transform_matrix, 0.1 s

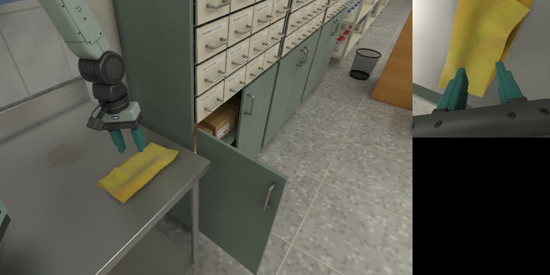R 272 -361 929, -8 -14 -99, 23 96 -15, 44. Camera -292 -459 1407, 76 -14 -63, -17 -99 2
matrix: -0.970 0.230 -0.077 0.272 0.238 0.962 -0.136 -0.361 0.043 -0.150 -0.988 0.929; gripper: 0.044

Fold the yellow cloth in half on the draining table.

matrix: -0.998 -0.054 -0.044 0.264 -0.049 0.993 -0.110 -0.365 0.049 -0.107 -0.993 0.930; gripper: 0.048
